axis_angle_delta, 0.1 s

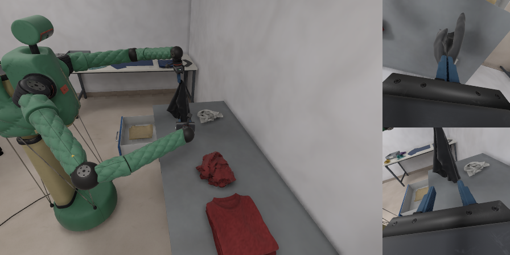R 873 -285 1126, 15 96 -24, 99 -15 0, 50. L 901 99 1238, 10 0 -100, -10 99 -1, 2. Base. Camera 655 -1284 1814, 21 78 -58, 97 -22 5

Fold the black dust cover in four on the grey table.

right position: 0.0 0.0 0.0
left position: 0.4 -2.6 3.7; rotation: -0.01 -1.00 -0.01 1.7; gripper: 0.0
base: 0.0 0.0 0.0
